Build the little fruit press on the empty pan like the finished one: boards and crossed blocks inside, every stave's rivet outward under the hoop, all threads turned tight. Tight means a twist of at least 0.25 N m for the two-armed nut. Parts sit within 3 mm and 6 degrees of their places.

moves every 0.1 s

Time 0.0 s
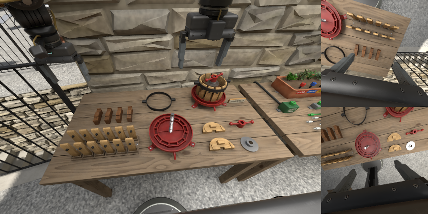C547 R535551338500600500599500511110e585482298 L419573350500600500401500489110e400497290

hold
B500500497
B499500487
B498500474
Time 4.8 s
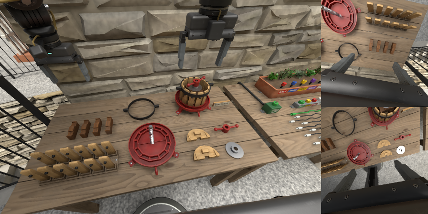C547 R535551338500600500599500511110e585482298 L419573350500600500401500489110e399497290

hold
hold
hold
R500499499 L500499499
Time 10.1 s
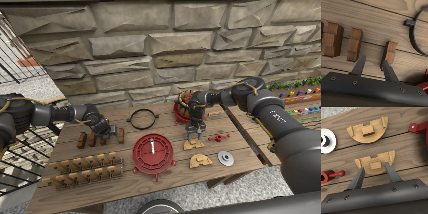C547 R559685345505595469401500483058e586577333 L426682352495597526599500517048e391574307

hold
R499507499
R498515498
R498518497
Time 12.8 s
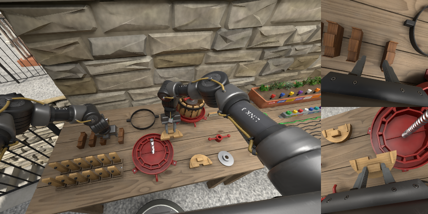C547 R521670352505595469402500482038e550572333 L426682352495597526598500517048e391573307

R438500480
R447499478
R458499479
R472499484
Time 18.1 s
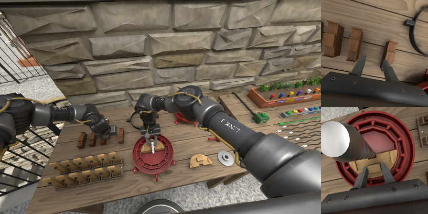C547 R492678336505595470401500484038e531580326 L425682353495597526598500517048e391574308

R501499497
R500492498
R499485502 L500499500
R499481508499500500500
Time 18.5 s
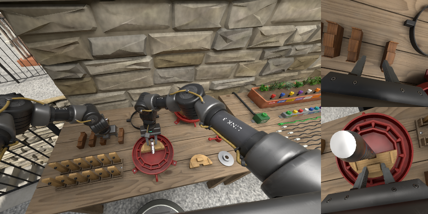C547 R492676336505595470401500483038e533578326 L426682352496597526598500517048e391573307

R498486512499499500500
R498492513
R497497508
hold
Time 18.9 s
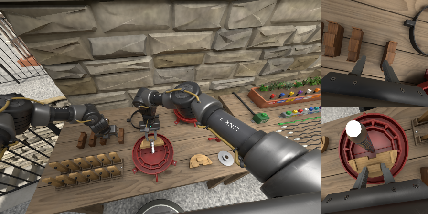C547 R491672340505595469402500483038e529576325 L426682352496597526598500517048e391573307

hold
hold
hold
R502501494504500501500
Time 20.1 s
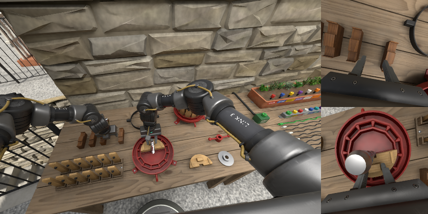C547 R492675335502598480402499482038e540577330 L426682352496597526598500517048e391573307

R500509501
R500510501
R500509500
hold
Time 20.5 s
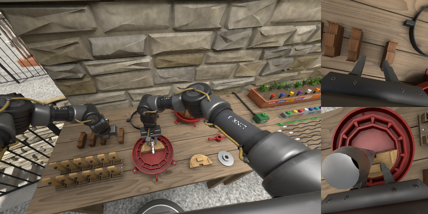C547 R492678336502598480402499482038e539580329 L425682352496597526598500517048e391573307

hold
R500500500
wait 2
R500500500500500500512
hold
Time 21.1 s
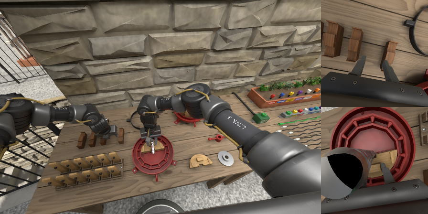C547 R492679336502598481402499482038e539580329 L426682352496597526598500517048e391573307

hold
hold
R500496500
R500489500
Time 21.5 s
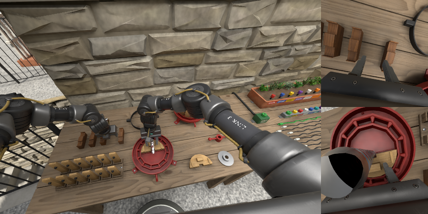C547 R492678336502598480402499482050e539580329 L426682352496597526598500517048e391573307

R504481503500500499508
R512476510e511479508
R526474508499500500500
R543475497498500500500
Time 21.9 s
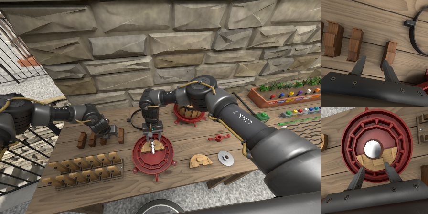C547 R497670338503598480402500482058e545573332 L426682352496597526598500517048e391573307

R555482486497500499500
R562493481497500499500
R562506480496500499500
R559517481
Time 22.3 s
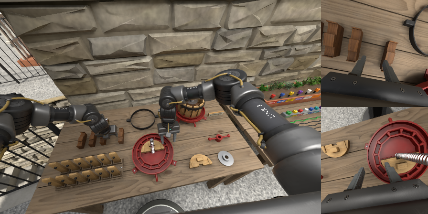C547 R519666332504597477402500482058e568570335 L425682352495597526598500517048e391573307

R558524482497500499500
R558526481497500499500e548512492
R559524481496500499500
R557522482
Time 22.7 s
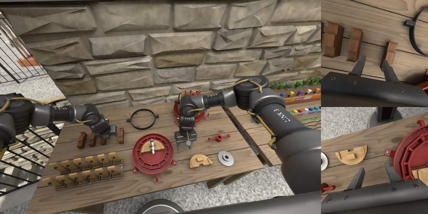C547 R542676324505596473402500482058e588575332 L426682352496597526598500517048e391573307

R553520483497500500500
R545518486498500500500
R534513490
R522509493499500499500
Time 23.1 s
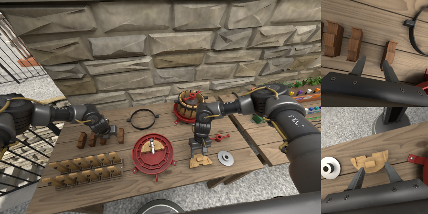C547 R559682319505595470402500483058e603579327 L425682352495597526598500517048e391573307

R512505496
hold
hold
hold
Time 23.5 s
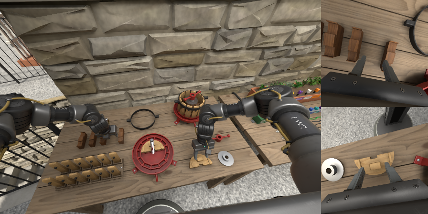C547 R564684317505595469402500482058e605580326 L426682352496597526598500517048e391573307

R500508500
R499516500
R499519500
R499516501
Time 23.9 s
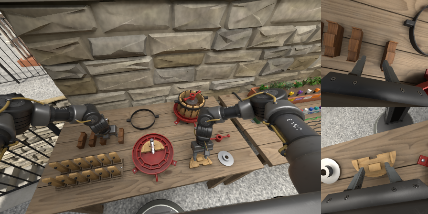C547 R563690318506595469402500482058e603583325 L425682352496597526598500517048e391573307

R499510501
hold
hold
R500499500500500500467
hold
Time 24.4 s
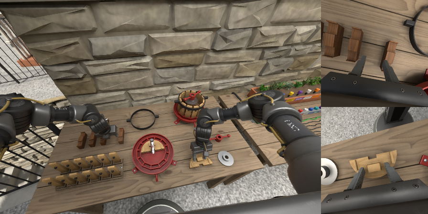C547 R563692318506595469402500482058e603585325 L425682352496597526598500517048e391573307

R500500500
hold
hold
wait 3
R500492499
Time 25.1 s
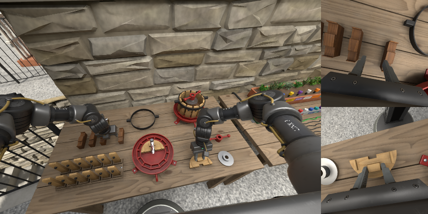C547 R563692318506595469402500482038e603585325 L426682352496597526598500517048e391573307

R499483497500497500500
R493475489500487500500
R486473477500475500500e482482512
R479477468500464500500
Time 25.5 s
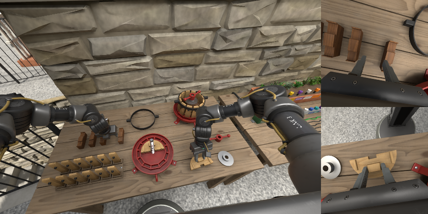C547 R560683313510595471406500466038e600579328 L425682352495597526598500517048e391573307

R475484466500457500500
R473488467499453500500
R472489471499452500500
R470489476500452500500e421492508
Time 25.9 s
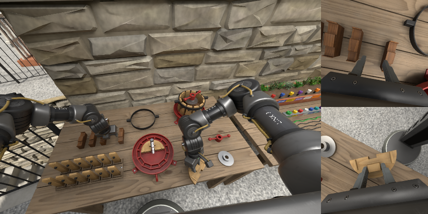C547 R552678302524595480437500423038e579579333 L426682352496597526598500517048e391573307

R468489481500452500500e416487503
R467489486500452499500e416485496
R466489491500453499500e421483489
R465489496500453500500e430483485
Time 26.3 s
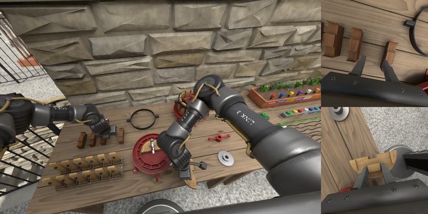C547 R538674295531595502507500400038e547573332 L426682352496597526598500517048e391573307

R464489500500453500500e442486483
R463491504500453500500e454490483
R461494509500453500500e463489485
R460497514500453500500e475491489
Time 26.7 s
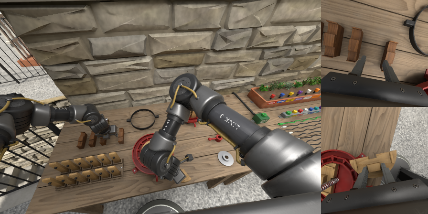C547 R523670296523595521566500425038e526568326 L426682352496597526598500517048e391574307

R459498518500453500500e490496496
R458499522500453500500
R459500524500454500500
R463499524500460501500e514495508
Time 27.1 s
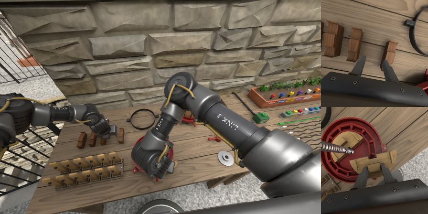C547 R508670303509595530596499472038e524566325 L426682352496597526598500517048e391573307

R469499521500467501500e522503511
R479499516500477500500e520506509
R487500510500485500500
R494500504
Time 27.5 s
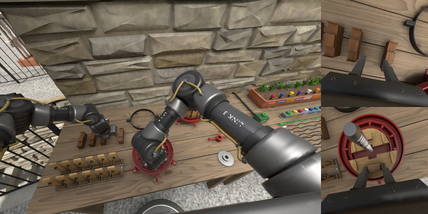C547 R497670311496595531599500513038e530567328 L425682352496597526598500517048e391573307

R498500501500498500500
R499499500
hold
hold
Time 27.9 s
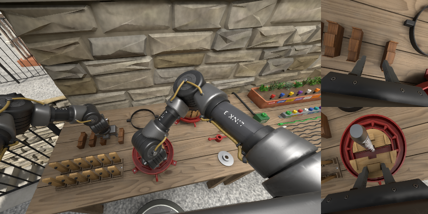C547 R496670312495595531599500517038e531567328 L426682352496597526598500517048e391574307

R499501507500500501500
R498501514
R498503515
R498505511
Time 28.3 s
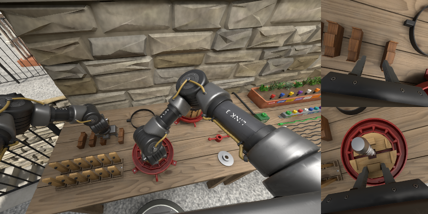C547 R495670316494595531599500517038e533567329 L426682352496597526598500517048e391574307

R499508505
R500509501
R500509499
R500509499
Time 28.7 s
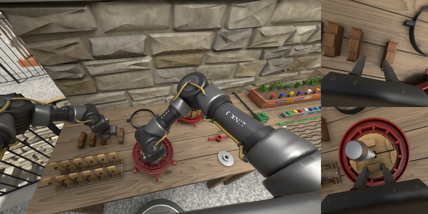C547 R495674317494595531599500517038e534570329 L426682352496597526598500517048e391574307

R500510499
R500509498e504514499
R500509499e506516499
R501508500e507516499
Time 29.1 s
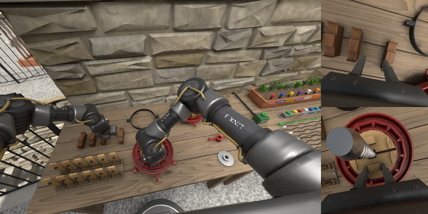C547 R495678316494595530599500517038e536575329 L426682352496597526598500517048e391574307

R501505500
R500502500
hold
hold
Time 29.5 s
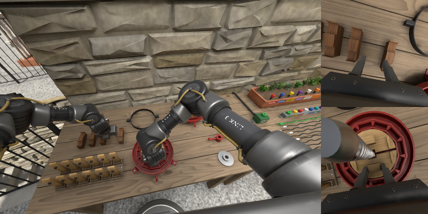C547 R495679317494595531599500517038e536577328 L425682352496597526598500517048e391573307

hold
R500500500500499500512
hold
R500500500500500500500
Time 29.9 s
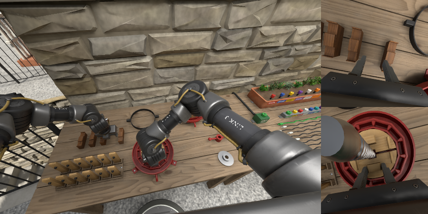C547 R495679317494595531598500518040e536577328 L425682352496597526598500517048e391573307

hold
hold
hold
R501495500 L502500500
R501487500 L506500499
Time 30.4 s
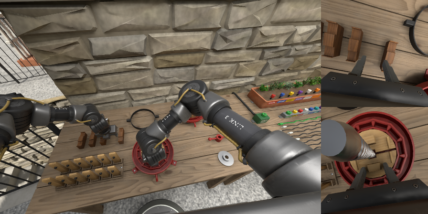C547 R495678317494595531598500517050e536577329 L426682352496597526598500517048e391573307

R508479496499502500500 L512499498500501500500
R522475489498507500500 L520499497
R541476490496513499500 L524499497500502500500
R557479499494519499500 L524499497
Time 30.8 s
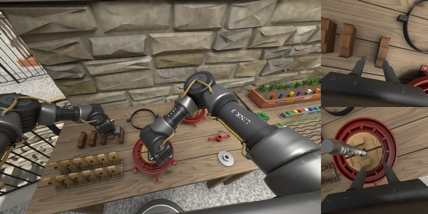C547 R506668314498596527600500505050e541570331 L434682351496597526599500515048e395574309

R567481509493522500500 L519499498
R569483512493523501500 L513499499
R569483512493524501500 L507500499
R567482511493524501500 L503500499500501500500
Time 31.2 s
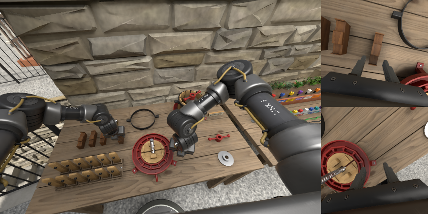C547 R533661318504598518596501473050e568563336 L438682350496597526599500515048e398575310

R567481511493524501500e586476492 Le500500500
R567481511493524502500e588476482
R567482511493524503500e591477472
R565483511494523504500
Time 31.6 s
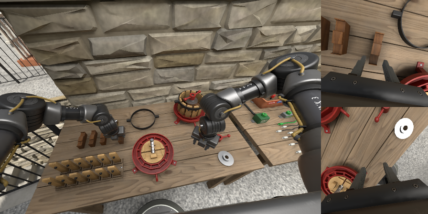C547 R560654322504600507582500443050e603554330 L438682351496597526599500514048e398575311

R561483511495522504500
R553486509495519503500
R539489507496514503500
R525493505498509502500
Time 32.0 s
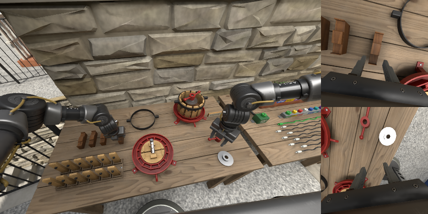C547 R579649326500600500567500426050e629550314 L438682351496597526599500514048e398575311

R513496503499505501500 L499500501
hold
hold
R500500500
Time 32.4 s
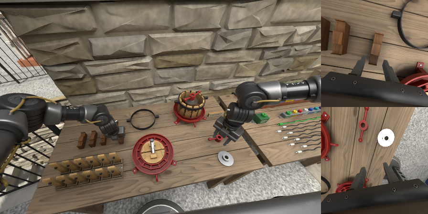C547 R581648326499600500565500424050e632550311 L438682351496597526599500514048e398575311

hold
L500501500
L500506500
L500513500
R500500500 L499520500
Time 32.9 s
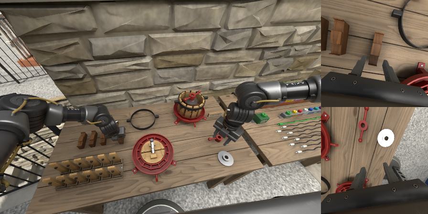C547 R581648326499600500565500424050e632550311 L438685351496597526599500514048e399577311

L499523499
L499520499
L500514500
L501507500
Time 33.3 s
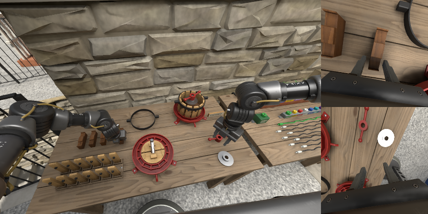C547 R581648326500600500565500424050e632550311 L438692351496597526599500514048e401582310

hold
hold
L500500500500500500467
hold
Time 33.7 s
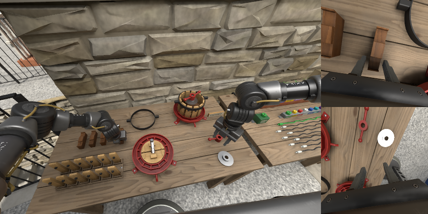C547 R581648326500600500565500424050e632550311 L438693351496597526599500514048e401583310

hold
hold
hold
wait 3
L500492500
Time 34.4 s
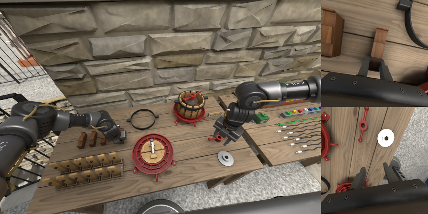C547 R581648326500600500565500424050e632550311 L438693351496597526599500514027e401583310

L501484499
L508472494e497479505
L518465486
L529464477
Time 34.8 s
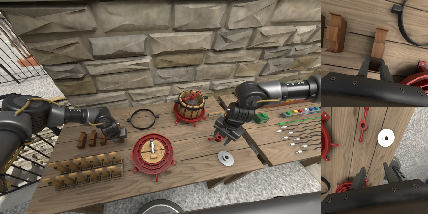C547 R581648326500600500565500424050e633549311 L441683348496597526599500514027e400576311

L539467470500499500500
L544469466
L544470467
L544469466499499500500e540483515
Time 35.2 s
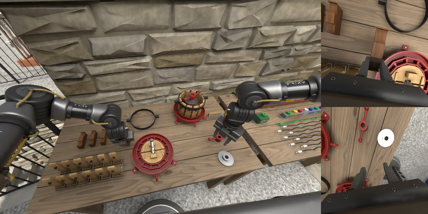C547 R581648326500600500565500424050e632549311 L455672337496596526599500515027e408570316

L543471466e545481515
L545480465500499501500e554488514
L545492466e562489512
L540503469500499500500e559498506
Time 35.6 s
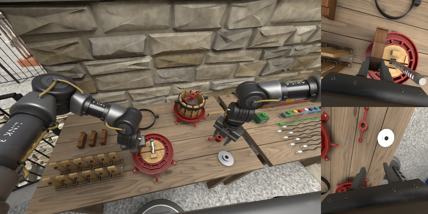C547 R581648326500600500565500424050e633549311 L475662322496596526599500516027e429564321

L531509476e545504502
L521510483e530509499
L513507490e520508498
L506504495
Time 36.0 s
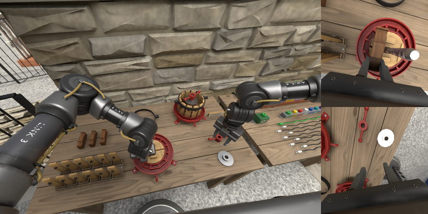C547 R581648326499600500565500424050e632549311 L484665314495597526599500517027e442566321

hold
hold
hold
L503503505
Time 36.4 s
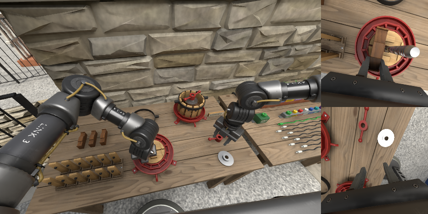C547 R581648326499600500565500424050e632549311 L485666314496597526599500517027e443567321

L506506510
L505509508
L502510504
L500512500
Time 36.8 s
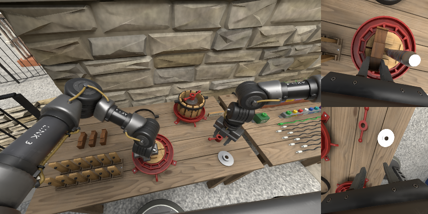C547 R581648326499600500565500424050e632549311 L486670317496597526599500517027e443569321

L500513499
L500513500
L500511500
L500507500
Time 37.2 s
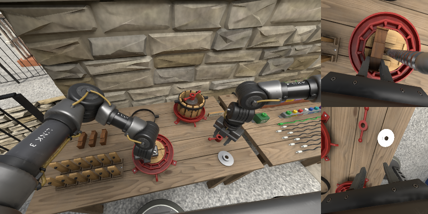C547 R581648326500600500565500424050e632549311 L487674317496597526599500517027e443574320

hold
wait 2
L499500499500500500513
hold
L500500500
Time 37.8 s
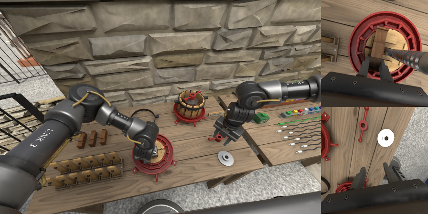C547 R581648326500600500565500424050e632549311 L486675316496597526599500517027e443574320

hold
hold
hold
hold
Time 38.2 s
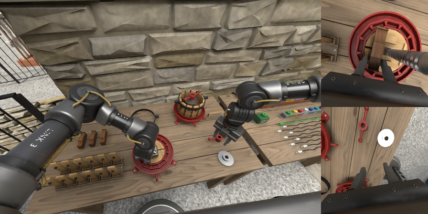C547 R581648326500600500565500424050e632549311 L486675317496597526599500517040e443574320

hold
L500495500
L500487500
L496476498
L488467495
